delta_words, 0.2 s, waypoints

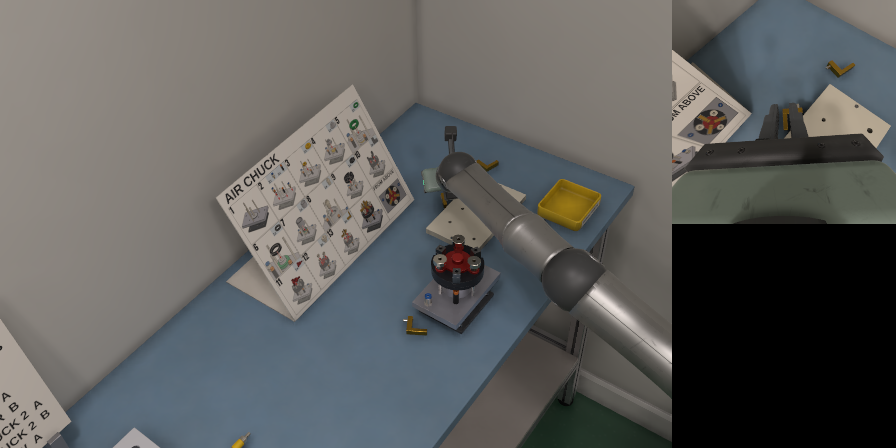R 129 1191 1330, -6 72 69, 100 -1 10, 14. Base. Camera 1256, -6 70 71, 100 9 0

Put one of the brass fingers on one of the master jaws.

R down 13 away 3 tipaway 1 tipleft 1 B500500500
